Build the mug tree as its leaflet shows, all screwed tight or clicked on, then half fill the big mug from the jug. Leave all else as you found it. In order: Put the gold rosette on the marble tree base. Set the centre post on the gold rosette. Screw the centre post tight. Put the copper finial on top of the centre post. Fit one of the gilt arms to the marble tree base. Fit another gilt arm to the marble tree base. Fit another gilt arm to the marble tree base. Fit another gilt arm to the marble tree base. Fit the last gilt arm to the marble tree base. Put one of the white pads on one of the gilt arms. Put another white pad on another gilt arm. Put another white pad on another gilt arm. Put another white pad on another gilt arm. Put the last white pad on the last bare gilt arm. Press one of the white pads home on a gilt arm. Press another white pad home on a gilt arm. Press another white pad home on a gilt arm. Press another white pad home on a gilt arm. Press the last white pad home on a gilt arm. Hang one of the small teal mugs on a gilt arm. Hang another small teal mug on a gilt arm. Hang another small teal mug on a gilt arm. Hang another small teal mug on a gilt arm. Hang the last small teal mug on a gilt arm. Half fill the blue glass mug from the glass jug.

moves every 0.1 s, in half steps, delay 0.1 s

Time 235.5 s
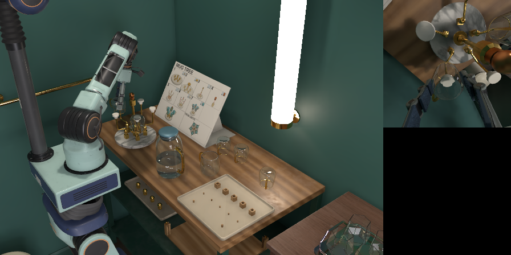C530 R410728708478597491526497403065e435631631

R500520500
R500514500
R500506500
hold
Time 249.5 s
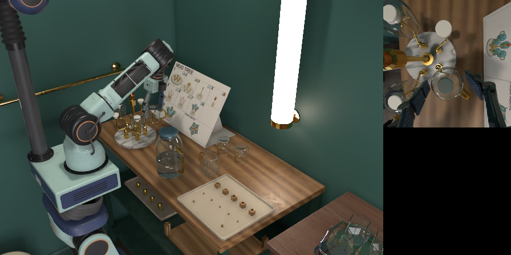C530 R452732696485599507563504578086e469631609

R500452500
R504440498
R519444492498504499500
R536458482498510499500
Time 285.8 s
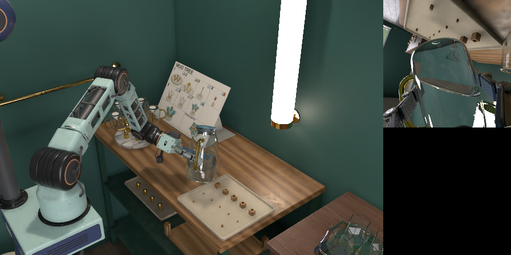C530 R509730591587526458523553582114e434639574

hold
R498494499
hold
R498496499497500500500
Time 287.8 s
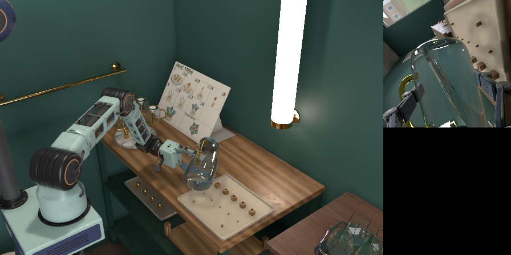C530 R509737589583507445508597524114e435661578

R499484502490500503500
R499486502492500501500
hold
hold
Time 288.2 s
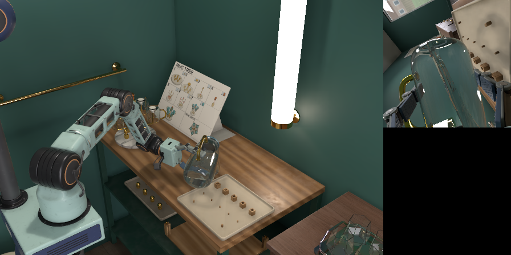C530 R509735590583505445506598517114e435661578

hold
hold
hold
hold
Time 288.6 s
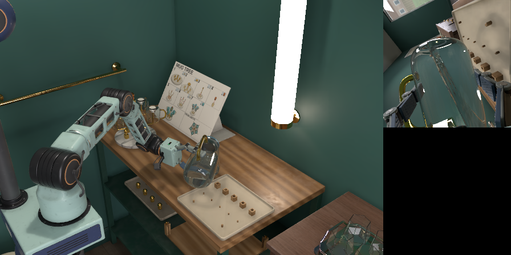C530 R509735590583505445506598517114e435661578

hold
R498496499500500500500
hold
hold
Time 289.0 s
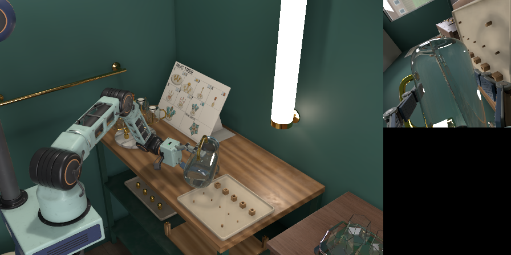C530 R509735590583505445506598517114e435661578

hold
hold
hold
R500494500
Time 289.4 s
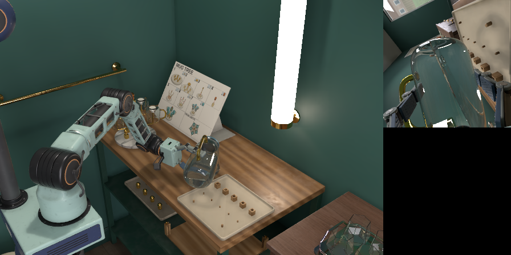C530 R509735590583505445506598517114e435661578

hold
hold
hold
hold
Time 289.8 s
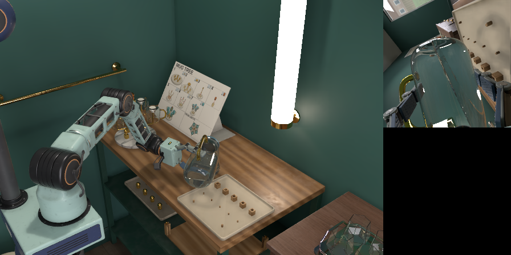C530 R509735590583505445506598517114e435661578

hold
hold
hold
hold
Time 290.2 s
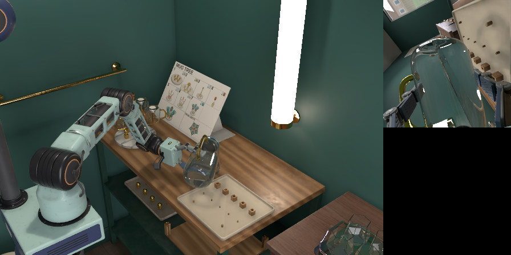C530 R509735590583505445506598517114e435661578

hold
R498498499
R500504497508500499500
R498510496516500495500
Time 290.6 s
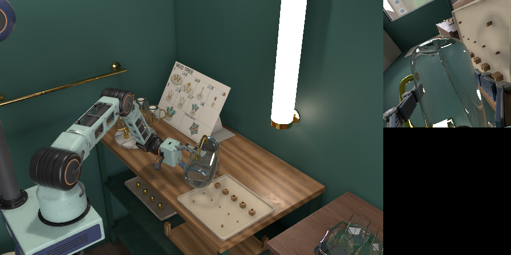C530 R509736589583506445506598519114e435661578

R498512496523500492500
R498512496529500491500
R498504499534500491500
R498492499538500489500
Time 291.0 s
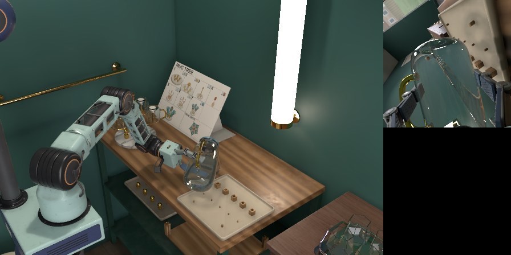C530 R509739589584511447511592536114e435659578

R499480502541502488500
R500470503544502488500
R501466506544502488500
R499468504538500489500e502450487
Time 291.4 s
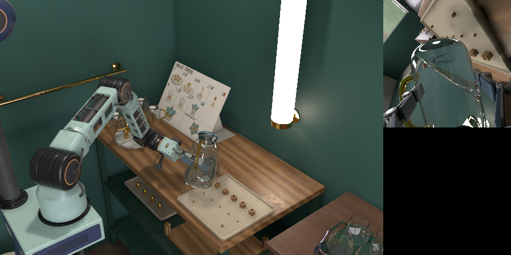C530 R509734590585521453519571567114e434646576

R499474504530500490500
R500480503523502492500
R500484503516502495500
R499488502511500496500
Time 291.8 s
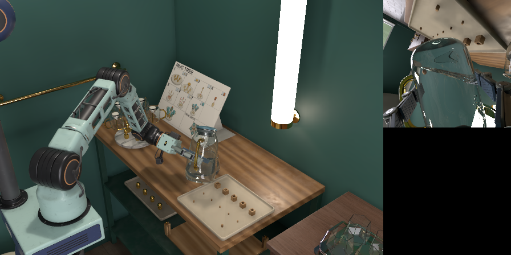C530 R509730591587525457524556580114e435639574

R498492499
R498494499501500498500
hold
hold
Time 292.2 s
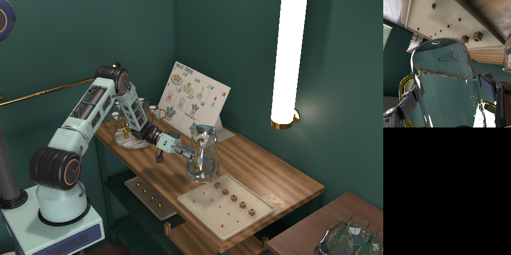C530 R509730591587525458524553581114e434639574

hold
hold
hold
hold
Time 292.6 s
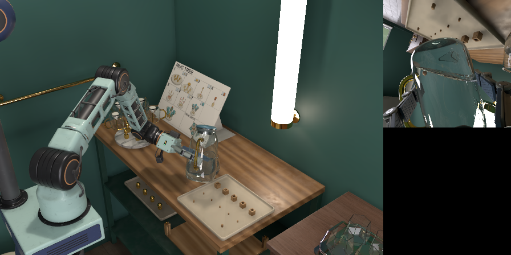C530 R509730591587525458524553581114e434639574

hold
hold
hold
hold
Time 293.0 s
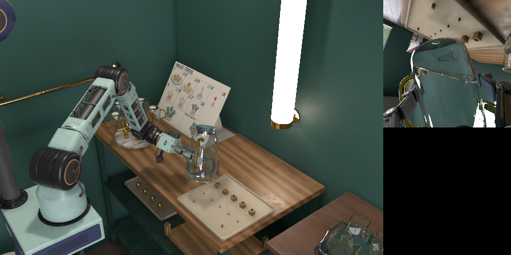C530 R509730591587525458524553581114e434639574

hold
hold
hold
hold
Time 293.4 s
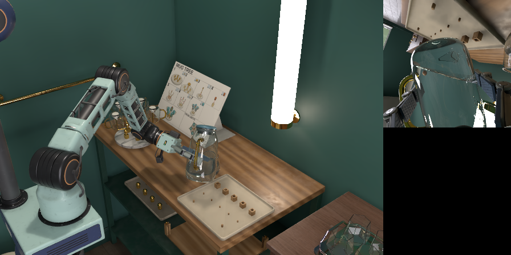C530 R509730591587525458524553581114e434639574

hold
hold
hold
R499496502506500499500
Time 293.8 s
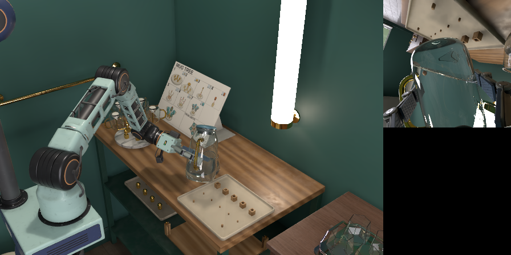C530 R509730591587525458524553581114e434639574

R499496502511500498500
R500494503516500495500
R500492503523500492500
R501488506529500491500
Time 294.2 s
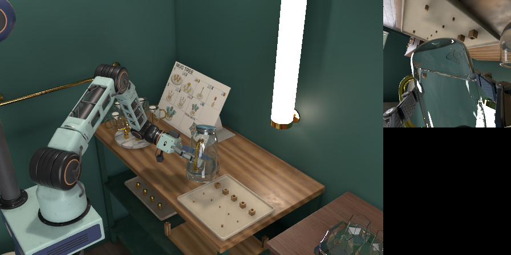C530 R509730591588527460525544586114e434637573

R500482507532500491500
R493472512532496491500
R486464519532488491500
R468466533529476494500
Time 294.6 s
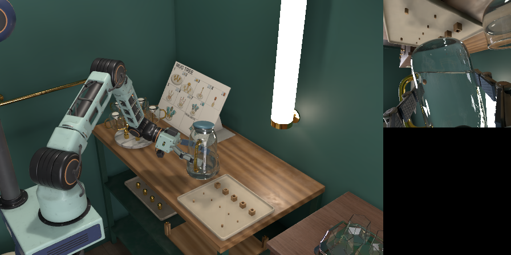C530 R509726594591530470524520595114e432631571

R451474546525464496500
R431488563518448499500e458460486
R418504574513438500500e462476491
R413522577506434502500
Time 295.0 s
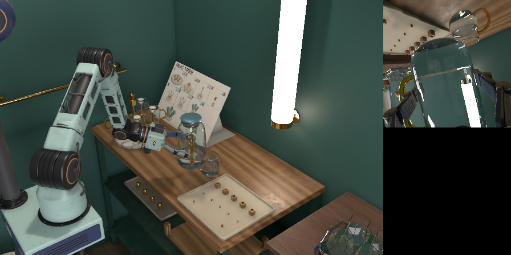C530 R494723607594530514485501599114e422619567

R413536577502434501500
R421556566499442502500
R437570551497456500500
R462576531498472499500
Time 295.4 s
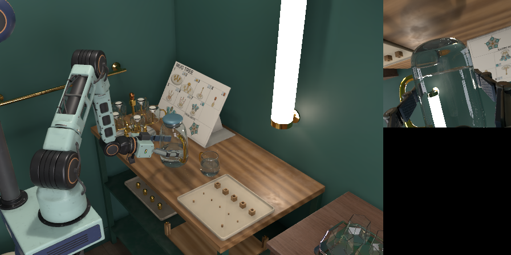C530 R477735621580531552445500584114e418626572

R481572516500484500500
R495548506
R499522502
R500506500
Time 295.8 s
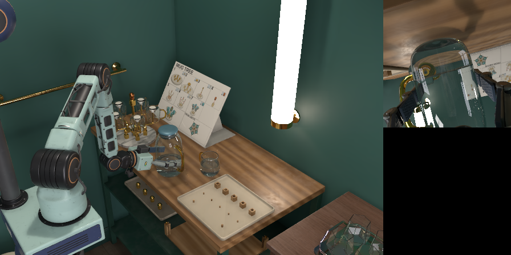C530 R475747624576531558439500580114e419637577

R500504497498500499500
R501502498
R501500498
hold
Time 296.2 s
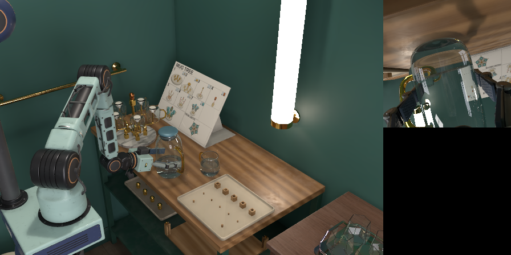C530 R475748624576531558439500580114e419639577

hold
R500502500501500498524
hold
hold
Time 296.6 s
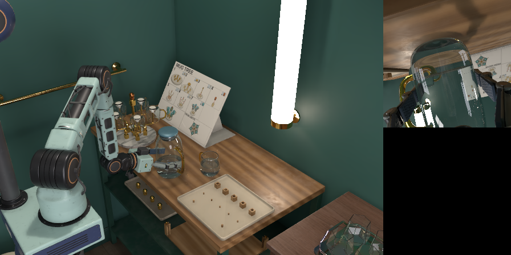C530 R475748624576530558439500579121e419639577

hold
hold
hold
R495498496
